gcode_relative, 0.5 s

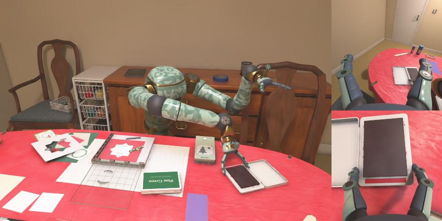R 630 -82 13, 59 -18 -79, -31 -95 -1, 83, tips 0 -50 96, 0 44 96. L 600 140 253, 93 -34 -12, -34 -94 1, 83, tips 0 58 92, 0 -57 92. Camera 1035 -657 547, -75 52 -42, 57 82 -1

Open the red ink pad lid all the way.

T1 G91 G1 X-0.2 Y-44.0 Z-0.9 A0.6 B2.0 C29.6 S68.8
T2 G91 G1 X-0.1 Y-0.6 Z0.1
